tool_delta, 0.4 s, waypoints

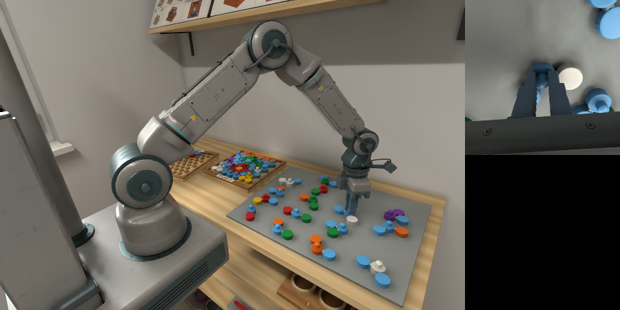R 319 488 620, 0 100 0, -9 0 -100, 13. Base. Camera 524, -4 41 91, 100 9 0

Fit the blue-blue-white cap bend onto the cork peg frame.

R490492469500500496488
